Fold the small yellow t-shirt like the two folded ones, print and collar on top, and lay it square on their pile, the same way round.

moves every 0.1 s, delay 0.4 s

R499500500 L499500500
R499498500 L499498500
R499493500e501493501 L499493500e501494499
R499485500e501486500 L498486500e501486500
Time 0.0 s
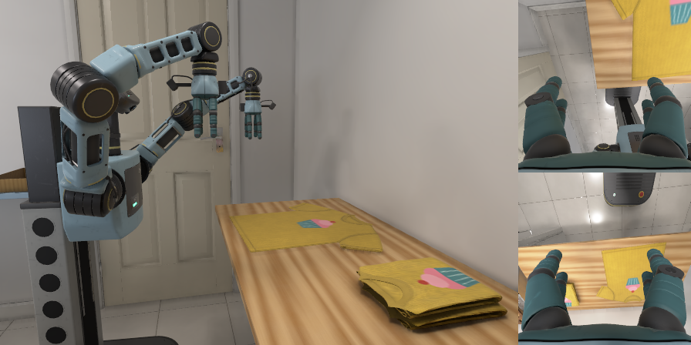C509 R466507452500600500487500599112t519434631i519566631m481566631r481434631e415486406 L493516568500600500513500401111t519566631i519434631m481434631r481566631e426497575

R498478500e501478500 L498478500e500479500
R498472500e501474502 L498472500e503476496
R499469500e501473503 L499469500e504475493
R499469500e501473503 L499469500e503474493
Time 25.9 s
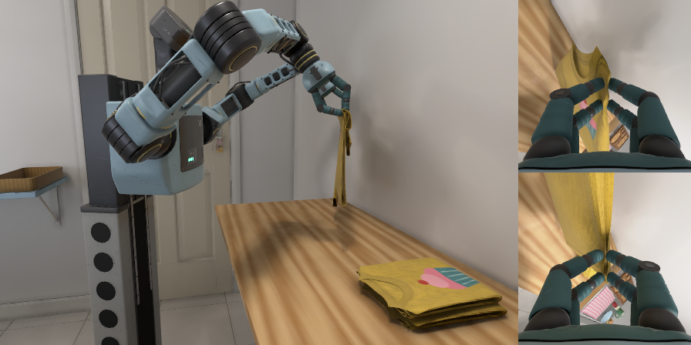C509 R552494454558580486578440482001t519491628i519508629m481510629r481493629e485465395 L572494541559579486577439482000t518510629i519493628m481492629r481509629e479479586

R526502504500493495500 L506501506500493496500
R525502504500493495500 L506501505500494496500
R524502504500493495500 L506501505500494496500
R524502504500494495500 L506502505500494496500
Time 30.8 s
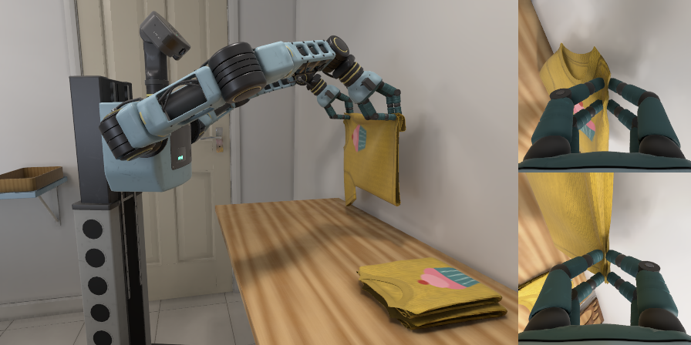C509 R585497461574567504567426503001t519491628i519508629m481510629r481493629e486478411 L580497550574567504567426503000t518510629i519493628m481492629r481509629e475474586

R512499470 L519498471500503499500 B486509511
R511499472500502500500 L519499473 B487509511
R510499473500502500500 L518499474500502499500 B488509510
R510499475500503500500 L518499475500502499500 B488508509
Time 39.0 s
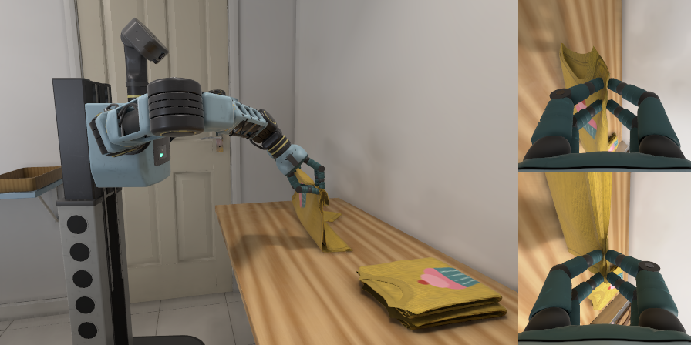C509 R536545458568574504574432503001t519491628i519508629m481510629r481493629e462495390 L532546547567574503574432503000t518510629i519493628m481492629r481509629e452483605

R478522499500500502500 L477522499500500502500e498519509
R478521499500500502500 L477521499500500502500
R478521499500500502500 L478521499500500502500
R478520499500500502500 L478520499500500503500
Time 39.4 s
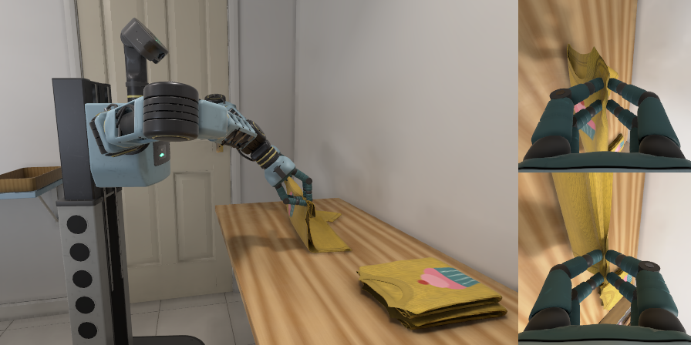C509 R527554458566575503575434503001t519491628i519508629m481510629r481493629e460497387 L523555546566575503575434504000t518510629i519493628m481492629r481509629e451488608

R479520498499500502500 L479520499
R479519499499500502500 L479519499500500502500
R479519499500500502500 L479519499
R480518499500500502500 L480519499500500502500e499517504
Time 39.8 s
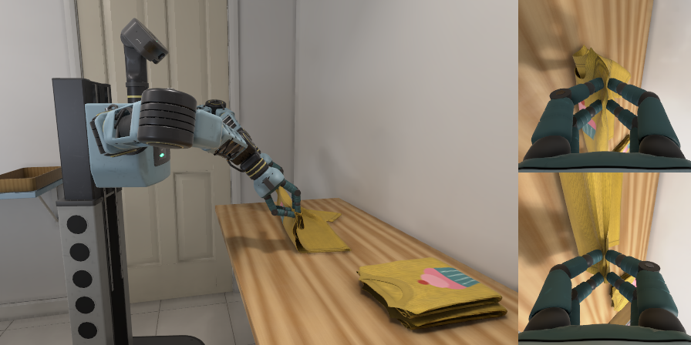C509 R520561457564576503576436503001t519491628i519508629m481510629r481493629e459500386 L517561546564576503576436504000t518510629i519493628m481492629r481509629e451493609

R480518499 L481518499
R481518499500500502500 L481517500
R482517499 L482517500500500501500
R483516499 L482516500
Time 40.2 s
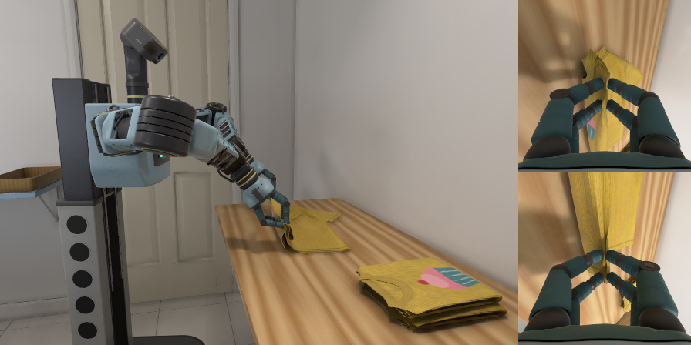C509 R512569457563578503578437503001t519491628i519508629m481510629r481493629e458504385 L508569546562578503578438503000t518510629i519493628m481492629r481509629e451497611

R483515499 L483515499499500501500
R483515499500500501500 L483515499
R484513499 L485514499500500501500
R489509500 L489509499
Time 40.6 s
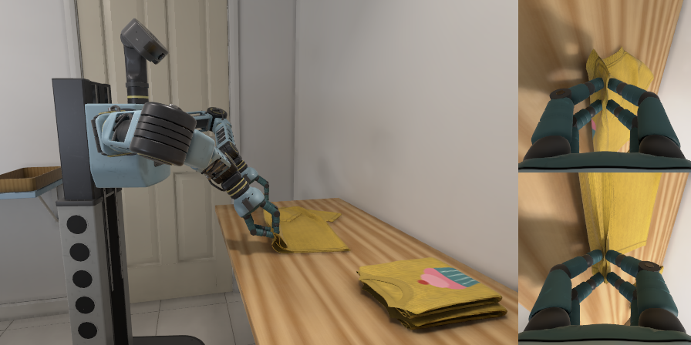C509 R506575457561579503579439503001t519491628i519508629m481510629r481493629e457507385 L502576546561579503579439503000t518510629i519493628m481492629r481509629e450502612

L494504500
R498501500
L499500500
hold
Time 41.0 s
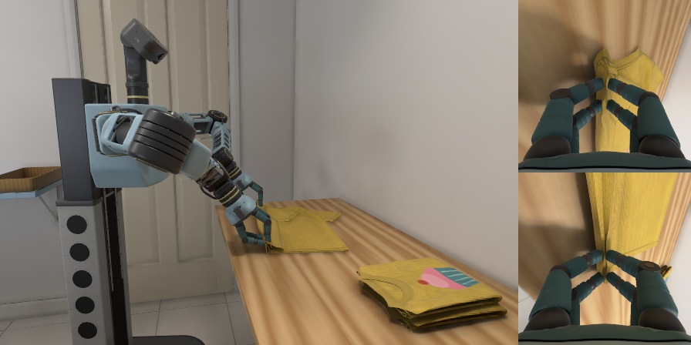C509 R501581456560580503580440503001t519491628i519508629m481510629r481493629e457509384 L497581545560580503580439503000t518510629i519493628m481492629r481509629e451505612

hold
hold
R497500500499499502500 L496500500500499502500
R494501500499499504500 L494501500499499504500
R491502500500500505500 L491502500499500505500
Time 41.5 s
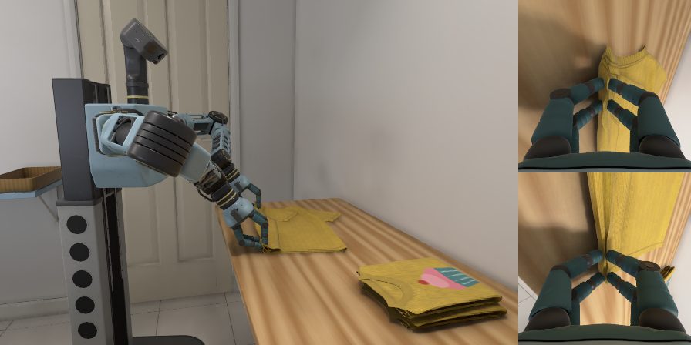C509 R500581456560580503580440503001t519491628i519508629m481510629r481493629e457510384 L496582545560580503580440503000t518510629i519493628m481492629r481509629e451505612

R490502500500500506500 L490502500499500506500
R490501499500500506500e500495500 L490502500500500506500
R491501499499500506500 L491501499500500505500
L494500499500500504500
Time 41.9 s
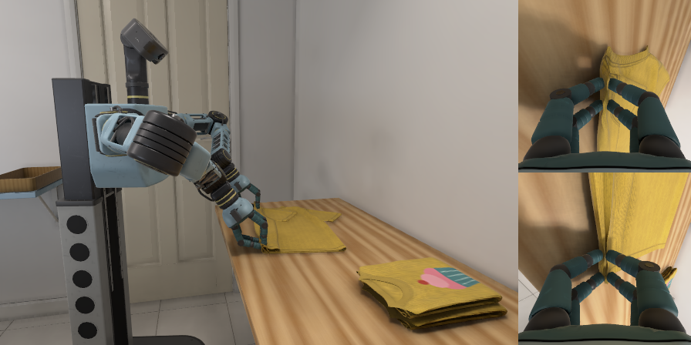C509 R498582456557582503582443504001t519491628i519508629m481510629r481493629e457509384 L495582545557582502582443504000t518510629i519493628m481492629r481509629e450505612

L496500500
hold
R499499500
hold
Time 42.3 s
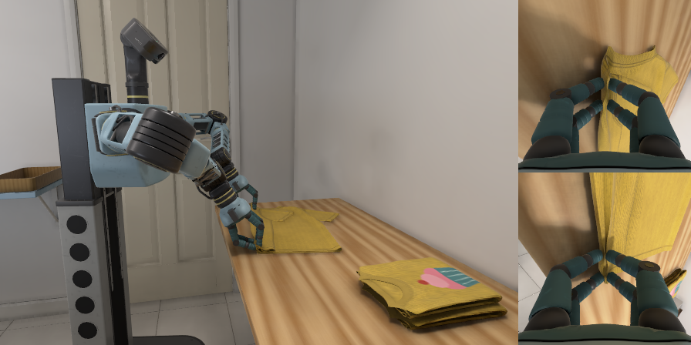C509 R496583456552585502585448504001t519491628i519508629m481509629r481493629e457508384 L492583545553585502585447504000t518510629i519493628m481492629r481509629e450505612

Ri500470480m500469479 Lt501480489i500529481r500469479
Rt499514494i500478487m500476486r500522487 L499499500t501485493i500522487m500523487r500476486
R498499500t499501500i500496498m500494497r500504498 Lt501499499i500504498m500505497r500495497
R497498500500500502500t499492502i500509502m500507501r500490502 L497498500500500501500t501508502i500490503m500491502r500508502
R496498500500500504500t499489502i500512502m500511502r500487502 L496498500500500503500t501510502i500487503m500488502r500511502
R495497500500500505500t500487502i500515502m500514502r500484502 L495497500500500505500t500513502i500483503m500485502r500515502
R495497500500500505500t500492501i500510501m500509501r500490501 L496496499500500506500t500507501i500490501m500490501r500510501
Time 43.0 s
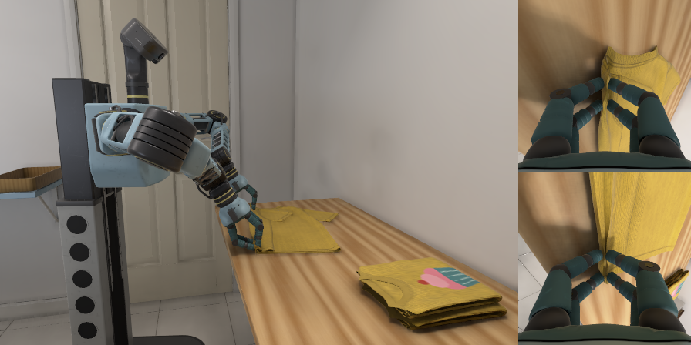C509 R495583456551586502586449504001t519491629i519508629m481510629r481492629e457508384 L491583545551586502586449504001t518510629i519493628m481492629r481509629e450505612

R495496500500500505500t500495500m500506500r500494500 L496496499500500506500t500505500i500493500m500494500r500507500
R496497500500500506500t500496500i500504500m500504500r500496500 L496496499499500506500t500503500i500496500m500496500r500504500
R496497500500500506500 L496497500499500506500t500503500i500497500
R497496500500500506500t500497500i500504500m500504500r500496500 L496496500500500506500t500504500i500496500m500496500r500504500
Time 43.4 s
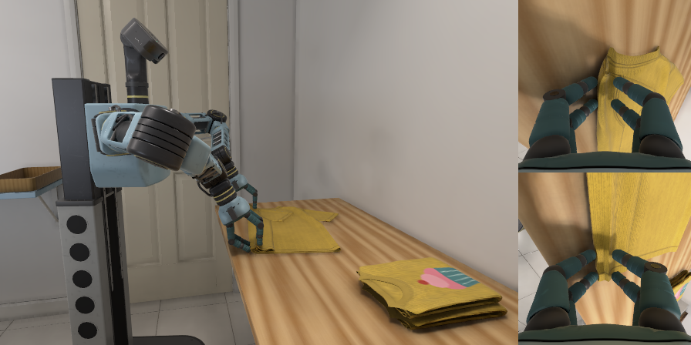C509 R494582456548588502588452504024t518479631i519520631m481520631r481480631e457507384 L490582545548588502588452504024t519521631i519480631m481480631r481520631e449504612

R497494500500500506500t500498500 L497494500500500505500r500503500
R498491499499500506500t500497500i500504500m500504500r500496500 L498491500500500506500t500504500i500496500m500496500r500504500
R499486499499500508500 L499486500500500508500
R501480500499500511500t500496500i500504500m500504500r500497500 L500481501500500512500t500503500i500497500m500496500r500504500
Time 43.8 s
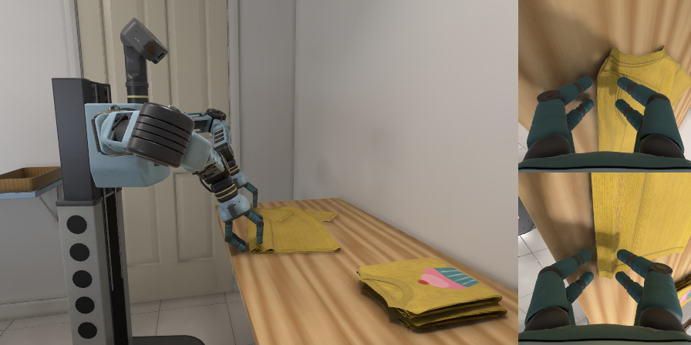C509 R493581456541591502591459504034t518474631i519525631m481525631r481475631e457506384 L489581545541591502591459504033t519525631i519475631m481475631r481525631e449503613

R504474500499500514500 L504475501499500514500
R508470501499500516500t500497500i500503500m500503500r500497500 L509470501499500516500t500503500i500497500m500497500r500503500
R516464501499500517500 L516464500499500517500t500502500
R524461502500500517500 L523460500499500517500
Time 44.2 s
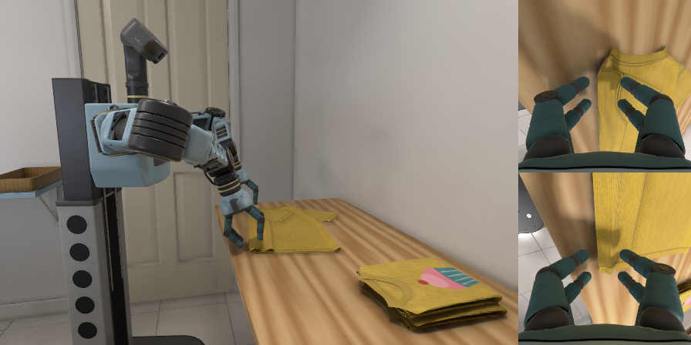C509 R492578456533594501594466504040t518472631i519528631m481528631r481471631e457504384 L488578545533594502594466504041t519529631i519471631m481472631r481528631e449501613

R532460502500500516500 L532460500499500515500
R535463503500500513500e518485521 L535464501499500513500
R525475503500500508500e513488516 L526475500499500508500
R512487502
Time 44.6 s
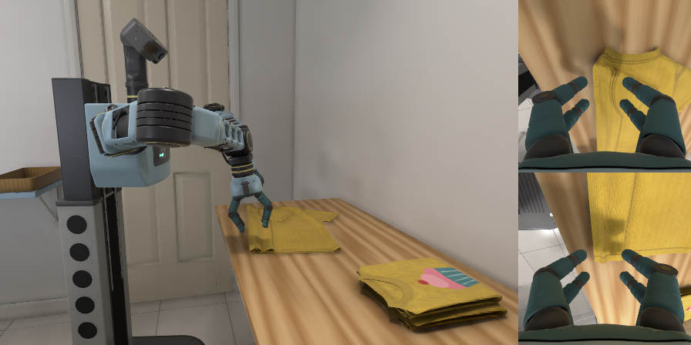C509 R496567456515599500599485504046t518468631i519531631m481531631r481469631e458499386 L492567545515599501599485504046t519532631i519469631m481469631r481531631e449496611

R502496500 L502496500
hold
hold
hold
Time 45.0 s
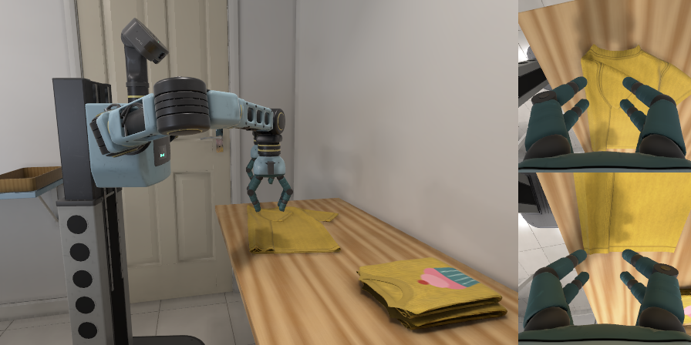C509 R506556457500600500600500504047t518468631i519531631m481531631r481468631e464493393 L503556545500600500600500504047t519532631i519469631m481469631r481532631e455491605

hold
hold
R499500500 L499500500
hold
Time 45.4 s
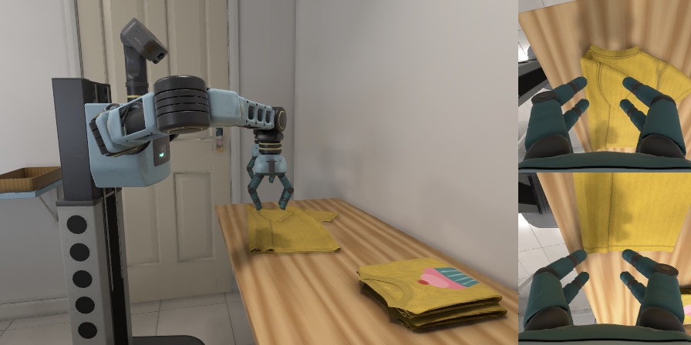C509 R506555457500600500600500504047t518468631i519531631m481531631r481468631e464493393 L502555545500600500600500504047t519532631i519469631m481469631r481532631e455491605

R500501500
hold
L499500500
hold
B503500500
B513500500
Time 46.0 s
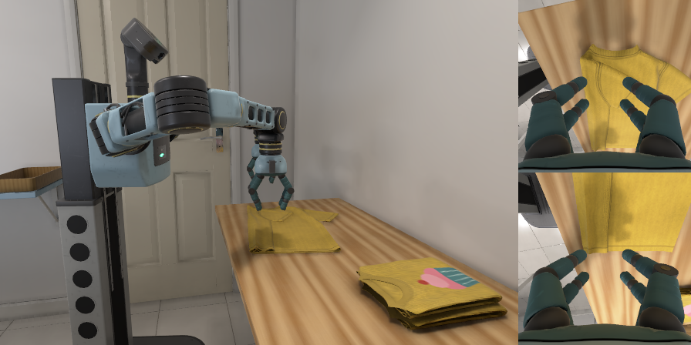C509 R507556457500600500600500504047t518468631i519531631m481531631r481468631e464493393 L503556545500600500600500505047t519532631i519469631m481469631r481532631e455491605

B527500500
B538500500
B542500500
B540500500
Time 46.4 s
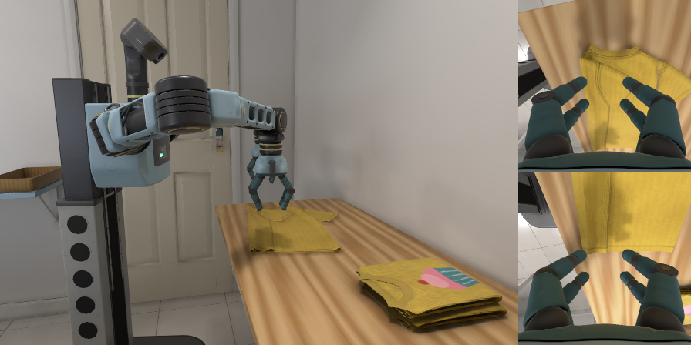C509 R508555457501600500600499504047t518468631i519531631m481531631r481468631e466494393 L504555545501600500600499505047t519532631i519469631m481469631r481532631e457491605

B532500500
B520500500
hold
hold
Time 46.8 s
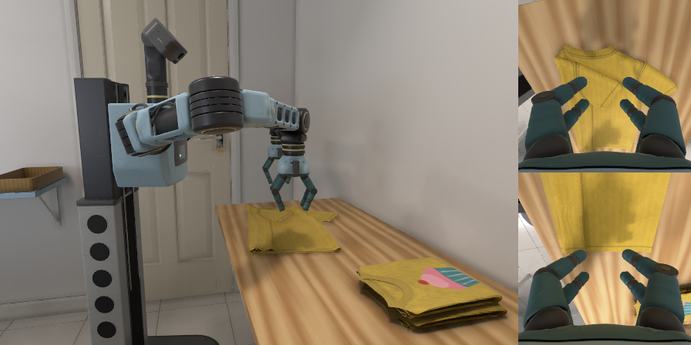C509 R524556457500600500600500504047t518468631i519531631m481531631r481468631e479494394 L520556546500600500600500505047t519532631i519469631m481469631r481532631e470492606

hold
hold
R502501500
hold
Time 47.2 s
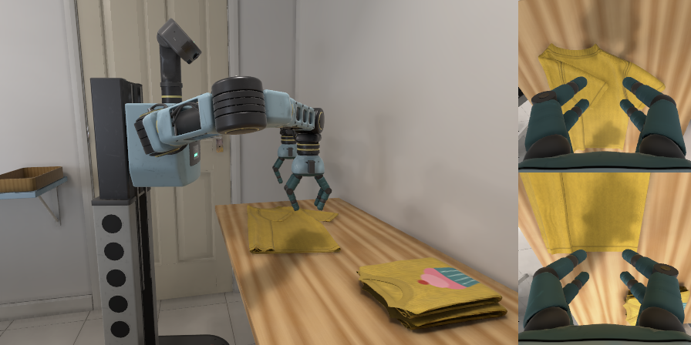C509 R531556457500600500600500504047t518468631i519531631m481531631r481468631e488493394 L526556546500600500600500504047t519532631i519469631m481469631r481532631e479491607

hold
hold
hold
hold
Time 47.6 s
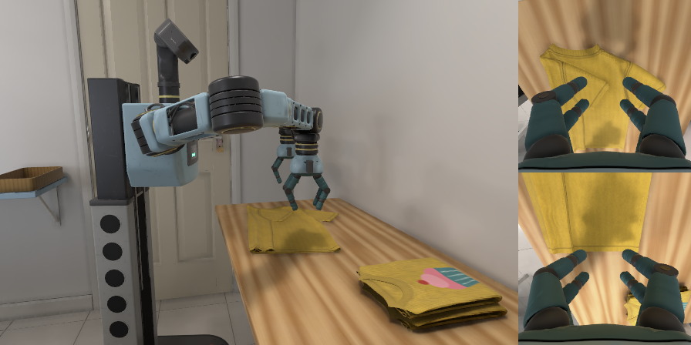C509 R530556457500600500600500504047t518468631i519531631m481531631r481468631e488494394 L526556546500600500600500505047t519532631i519469631m481469631r481532631e479491606

hold
R505505500 L510505495500505500500t500499500
R511510501t500501500i500499500m500499500r500501500 L521510491500509500500i500502500m500501500r500498500
R516514501500500501500 L529514487500513501500i500501500r500499500
